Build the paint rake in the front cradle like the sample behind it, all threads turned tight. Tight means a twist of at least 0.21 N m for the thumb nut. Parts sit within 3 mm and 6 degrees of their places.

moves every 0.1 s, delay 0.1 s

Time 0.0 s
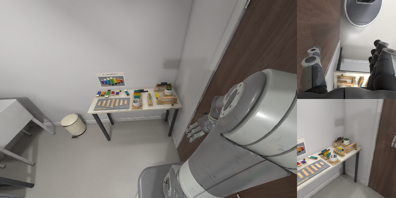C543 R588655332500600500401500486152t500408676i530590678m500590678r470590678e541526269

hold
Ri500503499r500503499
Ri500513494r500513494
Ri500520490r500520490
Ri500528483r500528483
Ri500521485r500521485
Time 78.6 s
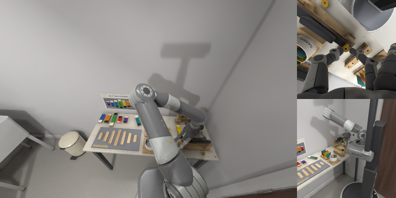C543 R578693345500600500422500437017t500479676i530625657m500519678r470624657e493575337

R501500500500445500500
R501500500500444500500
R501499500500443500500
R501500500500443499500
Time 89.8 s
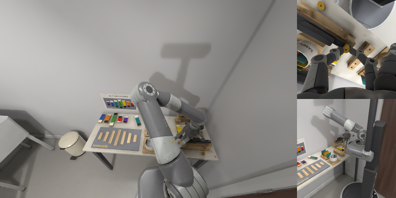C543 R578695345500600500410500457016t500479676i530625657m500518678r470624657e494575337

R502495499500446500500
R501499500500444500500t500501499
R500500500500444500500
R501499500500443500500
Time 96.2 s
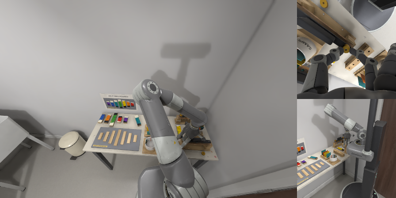C543 R578696345500600500411500455016t500479675i530625657m500519678r470624657e496572336

R501494499500448500500
R501497499500443500500e527468485
R501499500500443500500t500501500
R501500501500443500500
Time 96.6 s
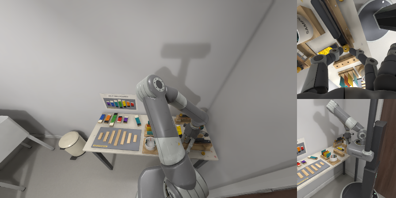C543 R579694345500600500465500406017t500478676i530625657m500518678r470624657e507558330

R501500500500443500500
R501500500500442500500
R501503500500442500500
R501507501500446500500
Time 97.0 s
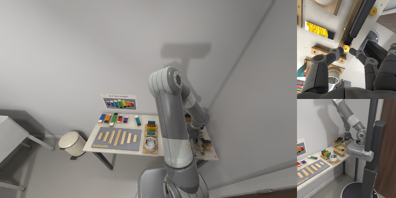C543 R579694345500600500552500414016t500479676i530625657m500518678r470624657e520549324

R500507501500483500500
R500504499500530500500
R499504498499554500500
R499504499499560500500
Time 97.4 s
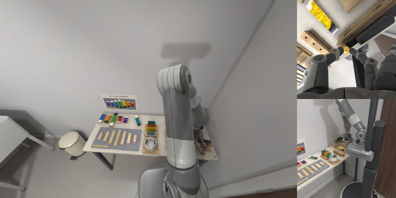C543 R579696345500600500553500415016t500480676i530625657m500518678r470624657e519551327

R500503500499560499500
R500503499499559499500t500499500
R499503500500558500500
R500503500500557500500
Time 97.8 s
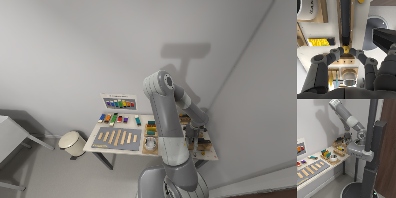C543 R579696345500600500478500402016t500480676i530625657m500519678r470624657e509559331

R500502500499557500500t500499501
R500500500499556500500
R500497500500526500500
R500494499500480500500
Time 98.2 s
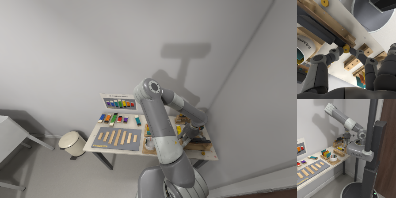C543 R578696345500600500412500453017t500479676i530625657m500519678r470624657e498571336

R501493499500451500500
R501496499500443500500t500501500e526467484
R501499500500442500500
R501500500500443500500
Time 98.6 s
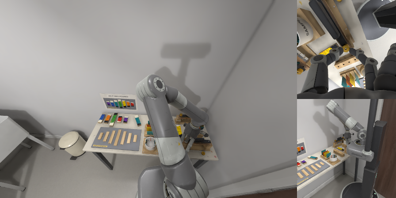C543 R578694345500600500451500413017t500479676i530625657m500518678r470624657e504561332

R501500500500443500500
R501500501500443500500
R501502501500443500500
R501506500500443500500
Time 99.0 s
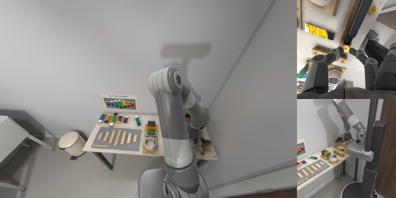C543 R579694345500600500547500412016t500479676i530625657m500518678r470624657e520548324

R501507500500474500500
R500505500500522500500
R498504499500551500500
R499504499500559500500
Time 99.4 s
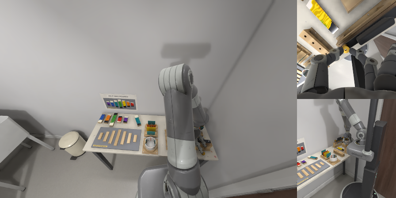C543 R579696346500600500557500418015t500480676i530625657m500519678r470624657e520550326

R500503499499560500500
R500503500499559500500
R500503500499558499500
R500503500499557500500t500499501
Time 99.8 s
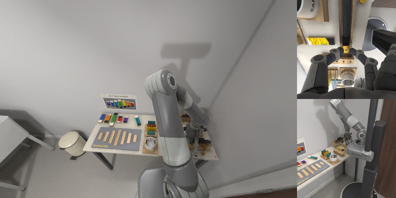C543 R579696345500600500471500404015t500480675i530625657m500519678r470624657e507560332

R500503500500557500500
R500503500500557500500
R499503500499546500500
R499503500499523500500t500499501
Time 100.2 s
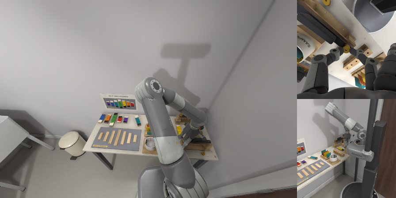C543 R578696346500600500414500450016t500480676i530625657m500519678r470624657e499569336

hold
hold
R500503500500501500500t500498501
hold
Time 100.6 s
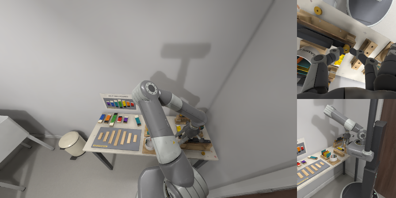C543 R578696346500600500405500467016t500479676i530625657m500519678r470624657e496573337

hold
R500497499500476501500
R500492499500451501500e520467485
R501493499500444500500e525465483
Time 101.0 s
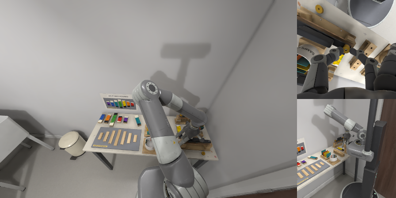C543 R579695345500600500417500444017t500478676i530625657m500519678r470624657e501566334

R501496500500443500500t500501500
R500499501500443500500t500501499
R501500501500443500500
R502500499500442500500
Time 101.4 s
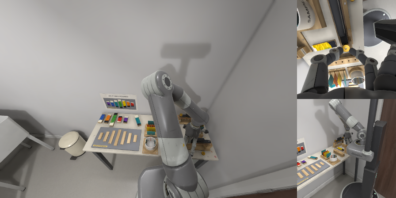C543 R579694345500600500491500400017t500479676i530625657m500518678r470624657e513553327

R501500500500443500500
R500504501500443500500
R500507501500451500500
R501506500500493500500
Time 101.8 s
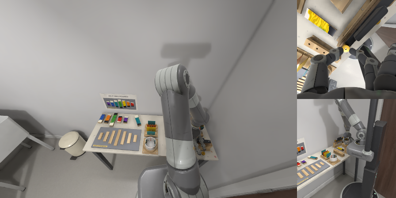C543 R579694345500600500564500423016t500479676i530625657m500518678r470624657e522547323

R500504499500537500500
R498503499500555500500t500501500
R499503500500559500500
R500502500500560500500
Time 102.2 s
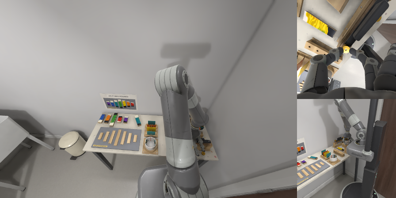C543 R579696345500600500529500404016t500479675i530625657m500519678r470624657e517553328

R500502500499559500500
R500502500499559500500t500500501
R500502500500559499500
R500501500500558499500
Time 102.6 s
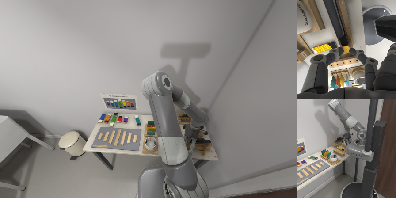C543 R579696345499600500453500412016t500479675i530625657m500519678r470624657e507561332

R500499500500552500500
R500496500500513500500
R501493499500468500500
R501494499500447501500
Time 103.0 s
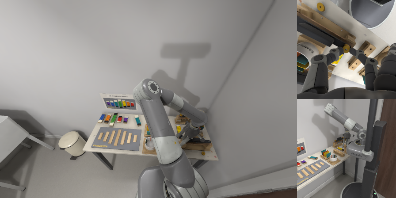C543 R578695345500600500412500453017t500479676i530625657m500519678r470624657e498569335

R501497500500442500500e528469484
R501499500500442500500
R501500500500443500500
R501500500500443500500
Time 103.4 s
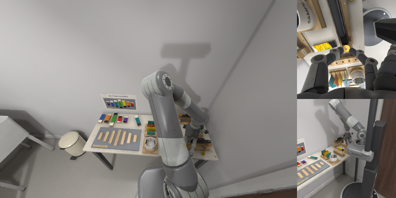C543 R579694345500600500478500402016t500479676i530625657m500518678r470624657e510555328

R501500500500443500500
R501503500500443500500
R500507501500448500500
R500507501500487500500
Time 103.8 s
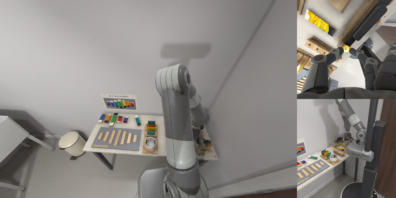C543 R579694345500600500562500422016t500479676i530625657m500518678r470624657e523547323

R500505500500534500500
R499503499500555500500
R499503499500559500500
R500503499499560500500t500499500
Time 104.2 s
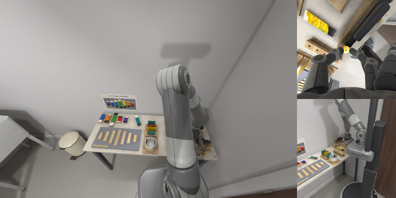C543 R579696345500600500541500409016t500480676i530625657m500519678r470624657e521550326

R500503500499560499500
R499503500499559499500
R500502500500559500500
R500501500500558500500
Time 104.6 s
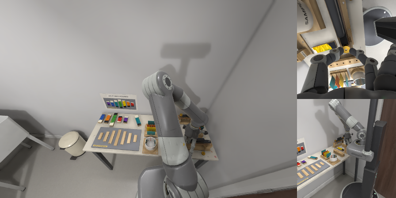C543 R579696345500600500455500411016t500479675i530625657m500519678r470624657e507560332

R500499500500554500500
R500496500500520500500
R500493500500477500500
R501494499500454500500e520471486
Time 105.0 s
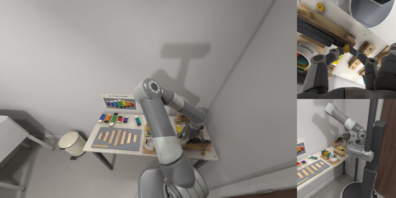C543 R579695345500600500411500455017t500479676i530625657m500519678r470624657e499568335

R501497499500449500500e525471485
R501499500500449500500
R501500501500449500500
R501500500500449500500
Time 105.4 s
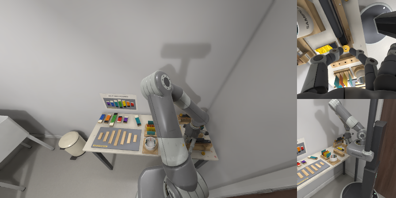C543 R579694345500600500465500406016t500479676i530625657m500518678r470624657e509556329

R501500500500449500500
R500503500500449500500
R500507500500452500500
R500507500500485500500
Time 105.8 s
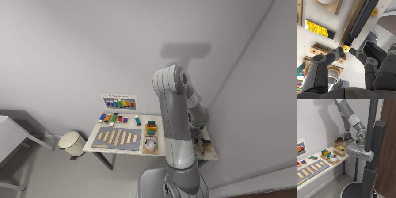C543 R579694345500600500543500410016t500479676i530625657m500518678r470624657e521548324

R500504500500527500500
R499503500500548500500t500501500
R499503500500553500500
R500502500499553500500
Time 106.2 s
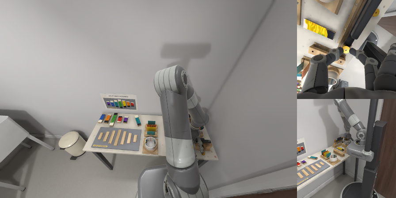C543 R579696345500600500516500401016t500479675i530625657m500519678r470624657e516553328

R500502500499553500500
R499502500500553500500t500500501
R499502500500553500500
R500502500499553500500
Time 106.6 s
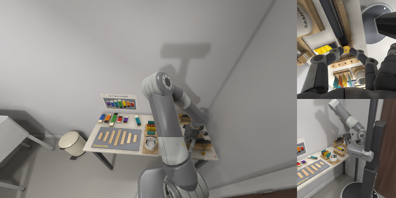C543 R579696345500600500449500414016t500480675i530625657m500519678r470624657e508560332

R500502500499551500500
R500502500500535500500
R500502500500514500500
hold
